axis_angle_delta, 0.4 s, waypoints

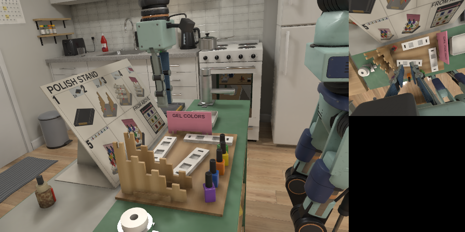R 487 348 203, -1 0 -100, 0 -100 0, 22. Base. Camera 271 905 376, 31 -88 -35, -95 -30 -8

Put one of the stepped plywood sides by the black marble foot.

position: 1.3 9.5 -4.8; rotation: 0.74 -0.67 0.04 0.5
base: 0.0 0.0 0.0
